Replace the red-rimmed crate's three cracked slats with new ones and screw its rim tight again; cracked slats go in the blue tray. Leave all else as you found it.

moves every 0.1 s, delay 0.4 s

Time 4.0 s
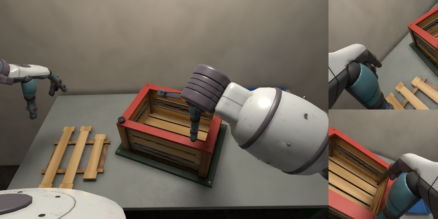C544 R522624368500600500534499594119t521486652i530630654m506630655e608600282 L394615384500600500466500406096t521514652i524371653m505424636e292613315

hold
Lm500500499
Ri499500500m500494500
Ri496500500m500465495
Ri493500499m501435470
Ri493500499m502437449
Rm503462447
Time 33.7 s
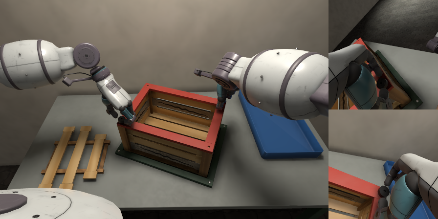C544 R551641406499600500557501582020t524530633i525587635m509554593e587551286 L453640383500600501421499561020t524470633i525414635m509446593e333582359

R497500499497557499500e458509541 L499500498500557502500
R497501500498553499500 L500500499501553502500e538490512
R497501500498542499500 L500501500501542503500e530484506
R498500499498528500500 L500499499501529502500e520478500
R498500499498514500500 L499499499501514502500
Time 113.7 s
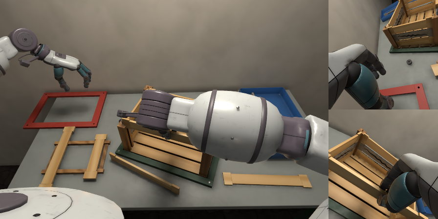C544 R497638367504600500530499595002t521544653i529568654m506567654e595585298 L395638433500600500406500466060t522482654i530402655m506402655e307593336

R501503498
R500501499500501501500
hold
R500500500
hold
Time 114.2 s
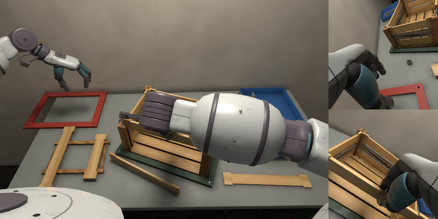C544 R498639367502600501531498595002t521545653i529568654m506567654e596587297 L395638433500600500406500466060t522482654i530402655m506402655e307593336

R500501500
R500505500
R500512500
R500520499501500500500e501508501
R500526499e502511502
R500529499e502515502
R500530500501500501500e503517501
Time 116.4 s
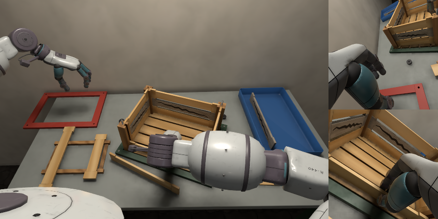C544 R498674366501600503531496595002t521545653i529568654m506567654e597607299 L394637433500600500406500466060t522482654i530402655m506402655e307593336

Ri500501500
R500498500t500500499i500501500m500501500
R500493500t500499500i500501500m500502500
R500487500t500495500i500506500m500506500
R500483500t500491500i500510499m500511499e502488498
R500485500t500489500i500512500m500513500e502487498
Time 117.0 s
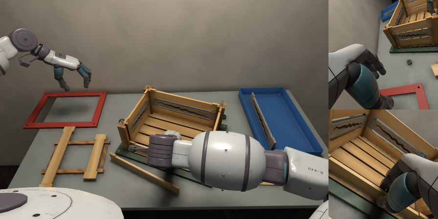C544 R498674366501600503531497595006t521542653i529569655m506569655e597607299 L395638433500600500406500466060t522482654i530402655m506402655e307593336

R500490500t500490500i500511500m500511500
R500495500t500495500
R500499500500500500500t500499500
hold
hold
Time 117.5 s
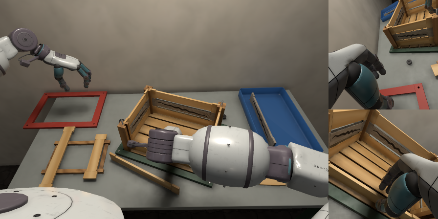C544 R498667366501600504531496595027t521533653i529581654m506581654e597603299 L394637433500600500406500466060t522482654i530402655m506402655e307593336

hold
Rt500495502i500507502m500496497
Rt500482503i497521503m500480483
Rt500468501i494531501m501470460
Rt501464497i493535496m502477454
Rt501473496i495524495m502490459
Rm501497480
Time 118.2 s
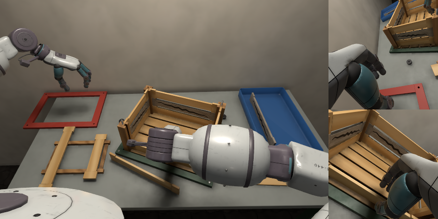C544 R498667366501600504531496595038t521527654i529590656m506583652e597602299 L395638433500600500406500466060t522482654i530402655m506402655e307593336

Rm500498492
Rm500500496
hold
Rt500505501i500495501
R503496500t500509501i500489502m500500499
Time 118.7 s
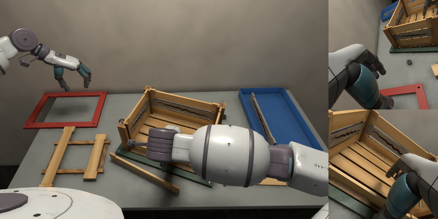C544 R498667366501600504531496595084t522487652i522629653m508554597e597602299 L395638433500600500406500466060t522482654i530402655m506402655e307593336

R507490499500499500500t500512501i500486502
R514479498t500512501i500487501
R521467497500498500500t499511500i499489500
R528460496500498500500t499511500i499489500e520478466
R533458494500497500500t500510499i500489494
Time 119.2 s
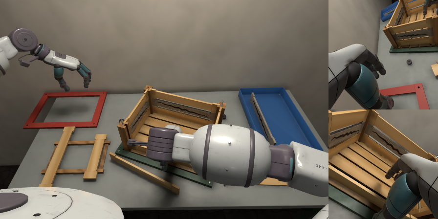C544 R498666366501600503531496595074t522493653i522621654m508554593e598602298 L394638433500600500406500466060t522482654i530402655m506402655e307593336

R539460493499497500500t501510494i502489488
R544465493499496501500t502511487i503490484
R549474493499496501500t502510484i501497492e524498444
R553482492499496500500t501505489i501498493e521503444
R555489491499496500500t501505492i501497495e519506442
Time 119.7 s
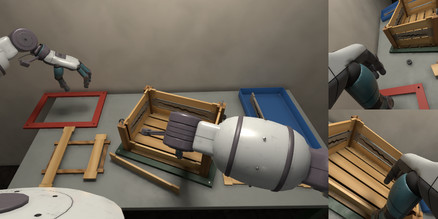C544 R510650364501600504528496596050t521509653i521603654m508554593e606594284 L395638433500600500406500466060t522482654i530402655m506402655e307593336

R555495491499496500500t500501497i500499497
R556498492500496500500
R556501491500495500500i500501501
R556504491499495500500
R555508491499496500500
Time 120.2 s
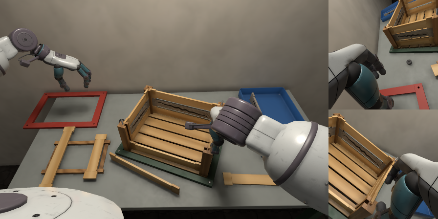C544 R538637358500600502520498598029t524523635i524592636m508554593e616594255 L395638433500600500406500466060t522482654i530402655m506402655e307593336

R553515492499496500500e502511459 Le500501500
R550522492500496500500e500510462
R545531493500497500500
R540539493500497500500
R535544494500497500500
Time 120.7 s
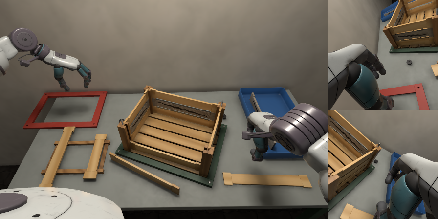C544 R567639353500600501511499599030t524523635i524593636m508554593e620602229 L395637433500600500406500466060t522482654i530402655m506402655e306593336

R531546495500498500500
R524545496500498499500
R516542497
R508533498
R503523499500500500500
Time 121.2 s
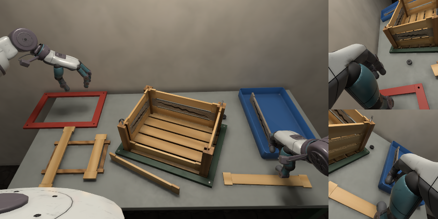C544 R588657349499600500505500600030t524523635i524593636m508554593e620608213 L395637433500600500406500466060t522482654i530402655m506402655e307593336

R500512500
R499505500
hold
hold
R500504500
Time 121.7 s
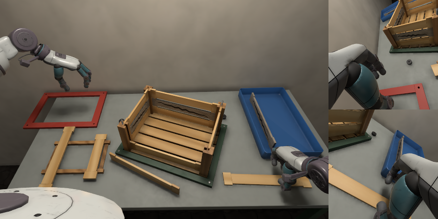C544 R594675347500600500503500600030t524523635i524593636m508554593e619612209 L395638433500600500406500466060t522482654i530402655m506402655e307593336

R500509500
R500515500
R500519500
R500521500
R500520500e501499503
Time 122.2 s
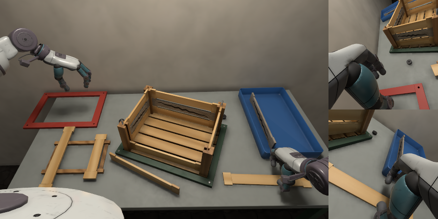C544 R594677347500600500503500600030t524523635i524593636m508554593e619612209 L394637433500600500406500466060t522482654i530402655m506402655e307593336

R500517500
R500511500
R500507499
hold
hold
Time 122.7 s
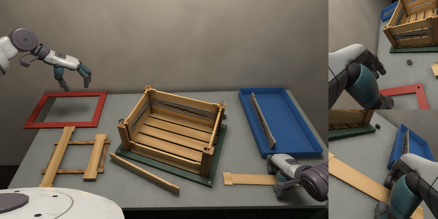C544 R594686347500600500503500600030t524523635i524593636m508554593e619613210 L395638433500600500406500466060t522482654i530402655m506402655e307593336

hold
Rt500504498i500496499 Lt500494500i500504500m500504500
Rt500505498i500495499 Lt500493500i500507500m500508500
Lt500493500i500510500m500511500
Rt500503500i500495501 Lt500495500i500505500m500506500
Rt500504501i500496501 Lt500496500i500505500m500504500
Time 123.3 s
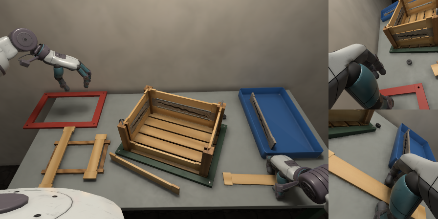C544 R594688348500600501503499600030t524523635i524593636m508554593e619613211 L394638433500600500406500466060t522482654i530403655m506402655e307593336

Ri500496501 Lt500496500
Rt500499500i500499500 Lt500499500i500502500
Rt501501499i501497499m500500499 Lt500493499i500505499m500503499
Rt501505497i501493497m500499496 Lt499499500i500501500m500501500
Rt501510497i501490497 Lt499499500i500499500
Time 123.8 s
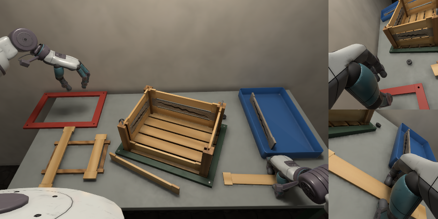C544 R594688347500600501504499600021t524529634i525586635m508554593e619613211 L394638433500600500406500466041t522473654i530413655m506413655e307593336

R500498500m500500496 L501498500m500499500
R500492500t501510498i502490498m500500496 L503495499500499500500
R500481501t501511497m500500496 L506489498500498501500
R500470500i502490497m500500496 L510482497500497501500
R500462500m500500496 L515474496500497501500
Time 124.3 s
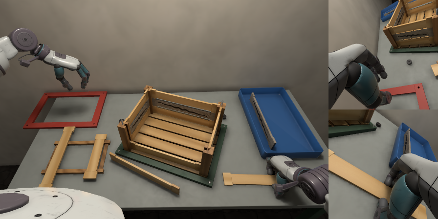C544 R594688347500600500503500600019t524530633i526585634m508553590e619613211 L395637433500600500406500466035t521470653i530415654m506414655e307593336

R500459500 L518468495499496501500
R500459501m501500496 L521465494499495501500
R500460501 L523465493499494501500
R500460501 L525467492499493502500e510483507
R500459500m500502498 L528470491498492502500
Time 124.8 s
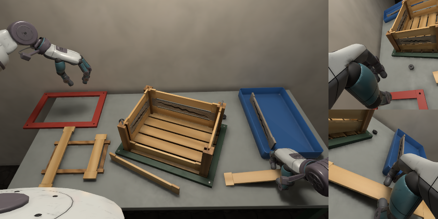C544 R594675347500600500503500600018t524530634i526584635m508554583e619612209 L399629432499600499407499462036t521470653i530414655m506414654e308590337

R499459501 L532474491498492502500
R496461502500501500500 L535477490498491502500
R490464506502502500500 L538482489498490502500
R480470510504502500500 L539487488498490502500
R470477514505503499500e501491516 L540493488498490502500e521479511
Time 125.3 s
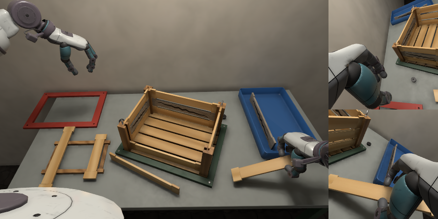C544 R594654347500600500504500600019t524530634i526584635m509555579e619609209 L412612427496600496413495451036t521470653i530414655m506414654e313581340

R460484517507504499500e501490521 L540496488498490502500e522480511
R454488520508505499500 L541499488498489502500e524480512
R451490521509505499500 L541500487498489502500e526477511
R451489521510505499500 L541500488498489502500
R450491520511505499500 L541500488498490502500
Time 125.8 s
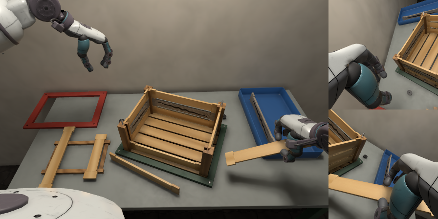C544 R585638353501600506508494599019t524530634i526584635m509556579e620606215 L432604420493599492424489436036t521470653i530414655m506414654e323568344

R449493520512505498500 L541501488498490502500
R448494521514504498500 L540501488498489502500
R448495521516504497500e492498547 L540501489497489502500
R450493521518505496500t501505499i500494499e491498550 L541501489497489502500
R451491519520504495500t500493503i499503503m499499514e487500555 L541500488498489502500e523488506
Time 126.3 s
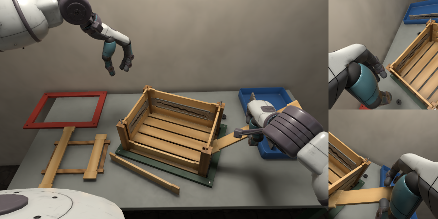C544 R563632363505598521516478596019t521531633i526585636m509556579e620601231 L452604414491599487436484424036t521470653i530414655m506414654e338556350

R464494514516503496500t499496503i499501503e489503542 L530500490499492501500e527487505
Rt499498503i500499503 L513500496
R497500501t499503501m500500504
Rt500505500i501495500
Rt500506500i500495500
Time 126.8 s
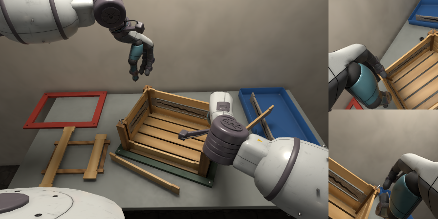C544 R535627377514585550520448583006t525538632i527575634m509554586e617600256 L474604406491598480455478413036t521470653i530414655m506414654e357544354

Rt500505500i500495500
Rt500504500i500495500
R500500500t500504500i501496500
Rt500504500
Rt500505500
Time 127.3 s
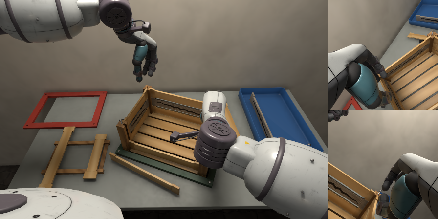C544 R533626378516583553521444581000t524542634i527570636m508554593e615601261 L476604405491597480456478413036t521470653i530414655m506414654e361542354

Rt500505500i500499500
Rt500502499i500497499
Rt500502498i500497498m500500496
Rm500500497
R503500503499497499500t500496500i499504500
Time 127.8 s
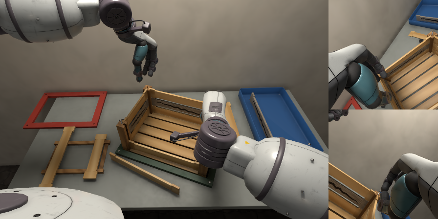C544 R533626378516583553521445581000t524548634i528566636m508554593e615601262 L476604405491597480456478413036t521470653i530414655m506414654e361542354

R506500507498492498500t500485503i498517502m500500501
R512501513496486497500t500477502i496526502m500500503
R516501517494480496500t500479502i497523501
R519501520493477496500t500487501e506494475
R519501521493476496500t500495499
R519500521493476495500
